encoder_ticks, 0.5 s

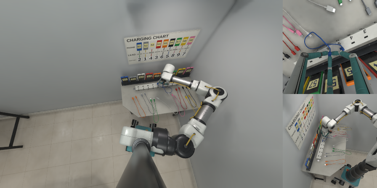R joints 89 36 -106 107 77 -74 20, 587 -116 78, 11 -1 -99, 60 80 6, 10, tips 0 -12 199, 9 6 199, -10 6 199. Torso joints 436. Base. Camera 38 4 1085, 35 7 -93, 20 -98 0
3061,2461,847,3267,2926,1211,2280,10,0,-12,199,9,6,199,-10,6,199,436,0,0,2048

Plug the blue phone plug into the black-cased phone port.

3116,2514,877,3292,2971,1214,1960,0,0,-7,198,3,1,197,-5,3,197,437,0,0,2048
